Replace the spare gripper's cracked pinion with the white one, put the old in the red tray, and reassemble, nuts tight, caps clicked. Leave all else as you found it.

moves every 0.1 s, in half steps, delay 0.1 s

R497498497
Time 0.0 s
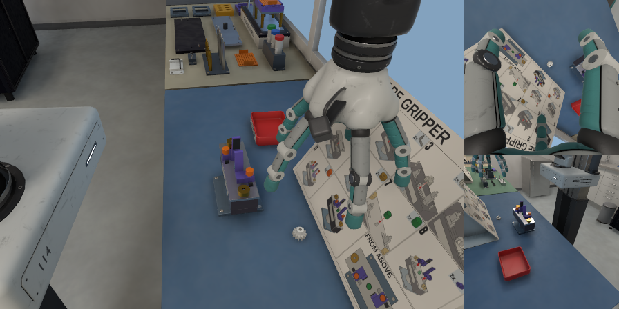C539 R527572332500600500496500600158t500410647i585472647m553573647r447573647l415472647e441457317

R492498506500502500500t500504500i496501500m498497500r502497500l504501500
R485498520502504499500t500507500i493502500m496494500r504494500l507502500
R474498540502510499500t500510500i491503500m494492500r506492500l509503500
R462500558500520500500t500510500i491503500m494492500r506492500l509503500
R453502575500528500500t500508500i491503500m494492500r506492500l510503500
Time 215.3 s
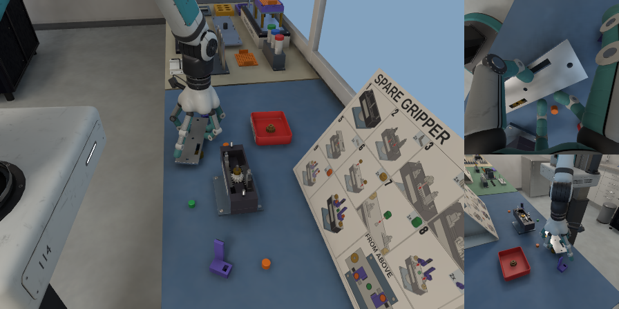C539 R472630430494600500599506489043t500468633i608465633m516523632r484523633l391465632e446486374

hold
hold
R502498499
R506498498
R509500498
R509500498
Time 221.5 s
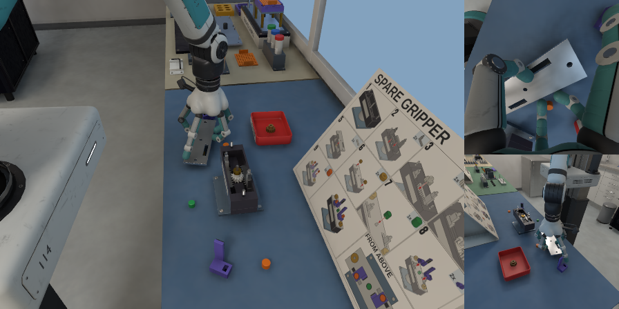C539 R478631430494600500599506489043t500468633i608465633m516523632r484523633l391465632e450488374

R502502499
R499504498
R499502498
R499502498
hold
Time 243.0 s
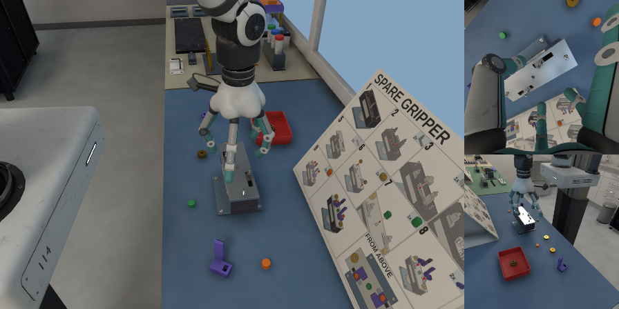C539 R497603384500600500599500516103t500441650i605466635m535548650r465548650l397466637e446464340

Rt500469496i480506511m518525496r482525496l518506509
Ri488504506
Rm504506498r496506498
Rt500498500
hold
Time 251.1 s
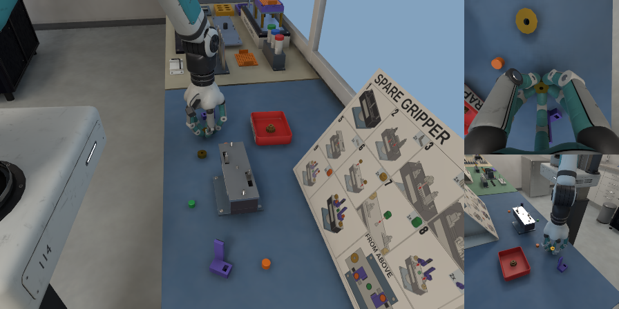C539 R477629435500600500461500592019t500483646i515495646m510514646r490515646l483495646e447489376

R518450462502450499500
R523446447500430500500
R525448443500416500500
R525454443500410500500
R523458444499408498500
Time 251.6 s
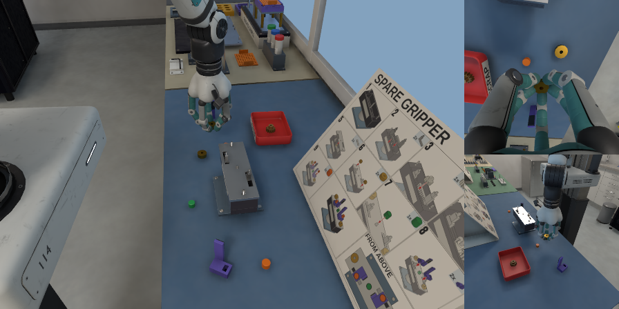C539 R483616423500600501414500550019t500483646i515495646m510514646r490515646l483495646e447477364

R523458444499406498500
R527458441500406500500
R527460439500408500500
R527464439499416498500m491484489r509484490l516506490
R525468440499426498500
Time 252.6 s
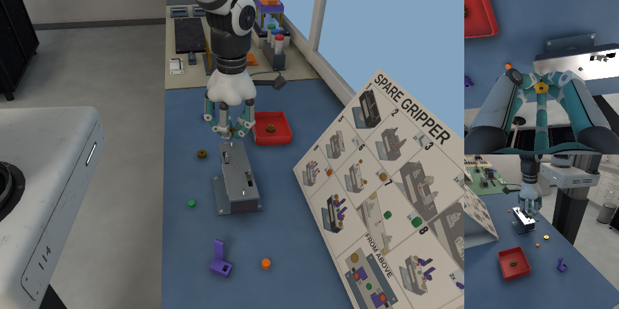C539 R494606398500600500419500442019t500483646i515495646m510514646r490515646l483495646e447467348

hold
hold
hold
R500504497
R500510497
R500510497
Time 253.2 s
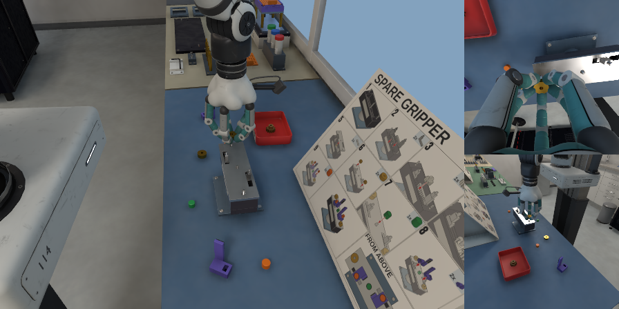C539 R494608399500600500418500442019t500483646i515495646m510514646r490515646l483495646e448468349

R497508497
R497508497
R499508498500498500500
R499508498
R499506498
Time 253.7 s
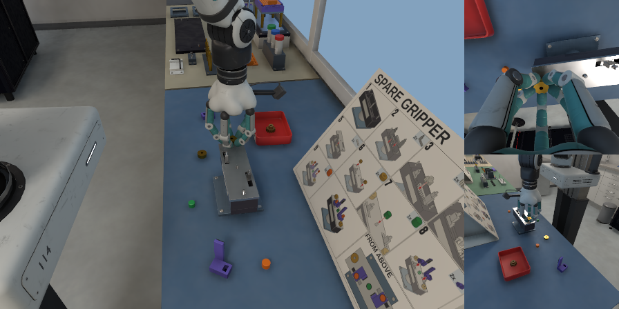C539 R494610399500600500419500441019t500483646i515495646m510514646r490515646l483495646e449470350

hold
hold
R496498498500520500500
R496498498500544500500
R496498498500570500500t500513493i484507489r508484490
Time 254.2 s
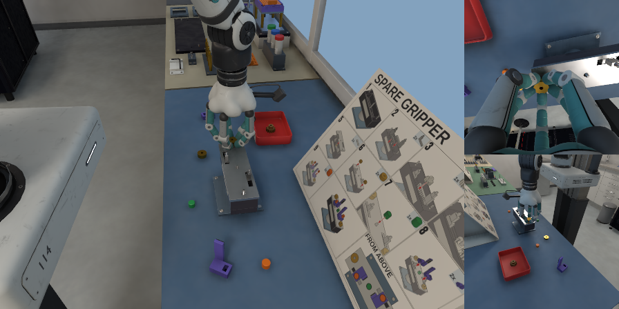C539 R494611399500600500411500454019t500483646i515494646m511513646r491515646l483495646e449470350

R496498498500592500500
R496498498500604500500i484509489m489485490r507483490l517504490
R496498498500606500500
R497498500500606500500
R497498500500606500500
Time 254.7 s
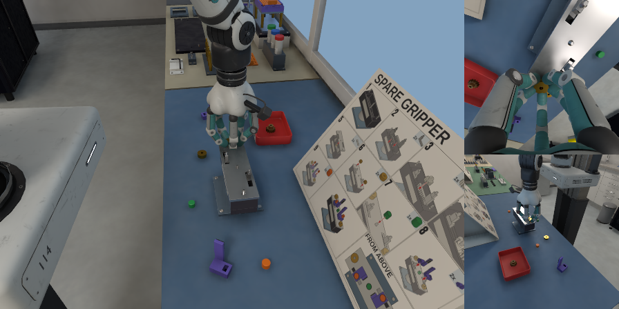C539 R494611398500600500410500543019t500483646i515495646m510514646r490515646l483495646e449470350

R499498498500606500500
R499498498502606499500
R499498498502606499500
R499498498500606500500
R499498498501606502500
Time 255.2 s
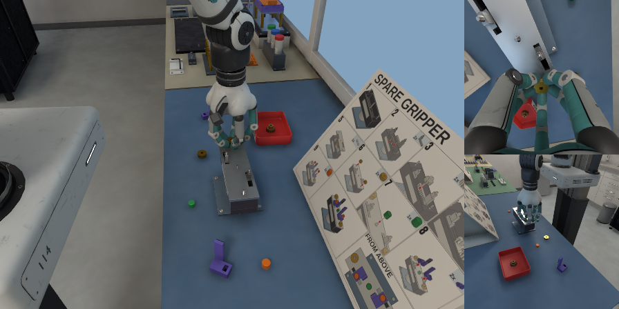C539 R494611399500600500485500599019t500483646i515495646m510514646r490515646l483495646e449470351

R499498498500606500500
R499498498500606500500
R499498498502606499500
R497498497502606499500
R497498497500604500500
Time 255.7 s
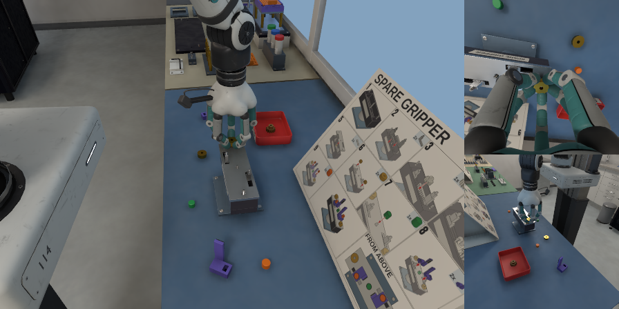C539 R494611399501600500574500567019t500483646i515495646m510514646r490515646l483495646e449470351

R499498496500604500500i484509490r507482490l517504490
R499498496500606500500
R499498496502606499500
R497498497500606500500
R497498497500606500500
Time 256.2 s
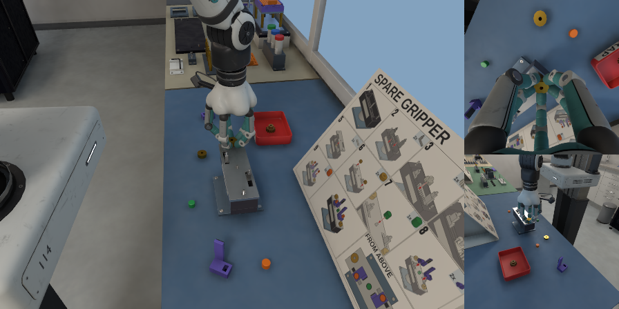C539 R494611399500600500597500477019t500483646i516497646m510515647r489514646l484493646e449470351

R497498497500606500500i483506490m490483489r509484490
R496498495502606499500m491483489l516508490
R496498495500606500500
R496498495500606500500
R496498495500606500500i483505489r510485490l515508490
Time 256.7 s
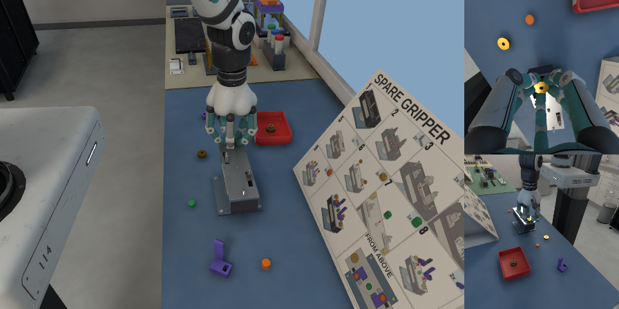C539 R494611399500600500535500406019t500483646i516497646m510514646r489513646l484493646e450470351

R496498495500606500500
R497498497500606500500
R496498498500604500500
R496498498500578500500
R496498498500538500500
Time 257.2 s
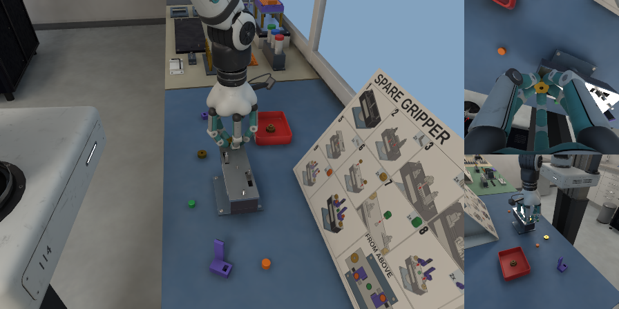C539 R494611399500600500448500414019t500483646i516496646m510514647r490514646l484494646e450470351

hold
hold
Rt500512493i484505490m491484489r508485490l515507491
R496498498500496500500t500506497i492503496m495492495r504493496l507503496
R496498498500494500500t500500501i500501500m499500500r500500501l501500500
R497496497500490500500t500499500i501500500m500501500r500501500l499500500
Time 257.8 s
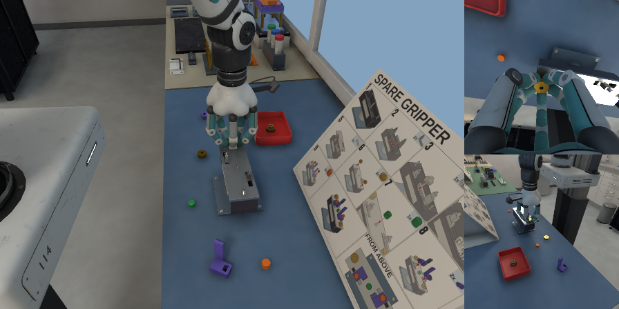C539 R494611399500600500445500416020t500482647i516495647m511514647r490514646l483494646e449470351

R497494497500480500500r499501500
R497490497500446500500t500500499i500500499m500500499l499500499
R497486497500412500500t500499499i500500499m501501499r499501499l499500499
R499488498500396500500t500496499i503499499m503503499r498503499l496500499
R499494498501394502500m503503500r498503500
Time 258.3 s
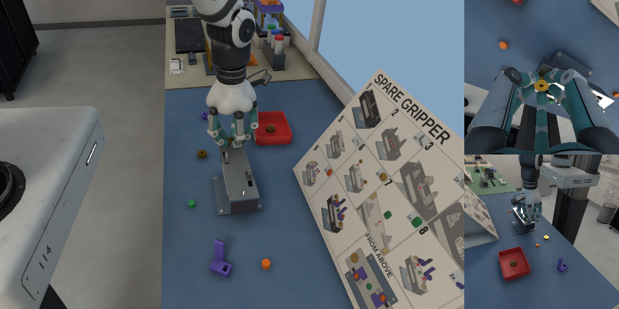C539 R494609398500600499490499401024t500480646i519495647m512516646r489516646l481493646e449469350

R499498498501394502500t500498500l498500500
R499498498500394500500i502499500l500500501
R499498498500392500500l500499501
R499498498500392500500
R497498497500394500500r499501500
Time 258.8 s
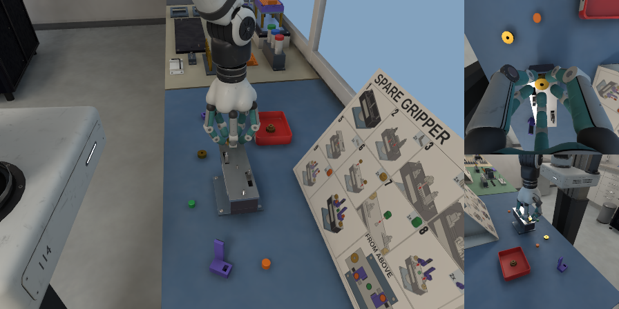C539 R494609399500600500578500437030t500477646i522494646m514519646r487518646l478493646e449469350

R497498497500394500500l499500500
R499498498500392500500
R499498498500392500500
R499498498500392500500
R499498498500394500500
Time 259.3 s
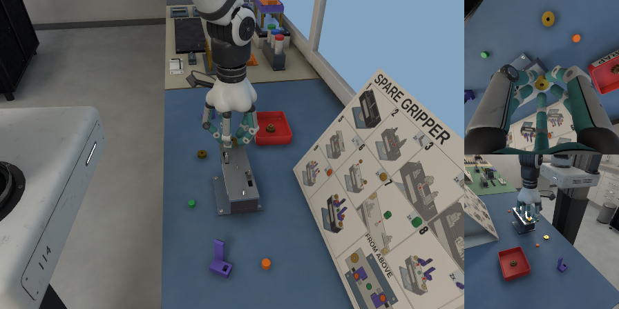C539 R494609399500600500595500530031t500477646i522494646m514519646r486519646l478493646e449469350

R499498498500394500500
R497498497500392500500
R497498497500392500500
R499496498500394500500
R499498498500394500500
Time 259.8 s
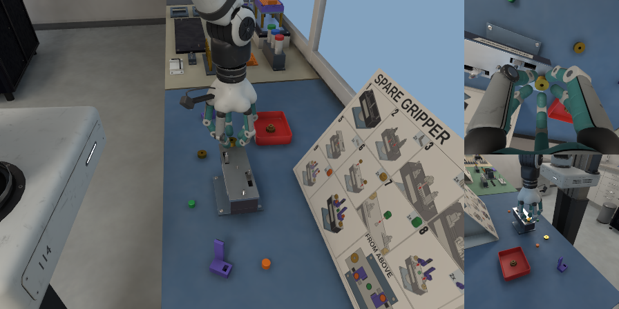C539 R494609399500600500527500596031t500477646i522494646m514519646r486519646l478493646e449469350

R499498498500392500500
R497498497500392500500
R499498498500394500500
R499498498500394500500
R499498498500392500500
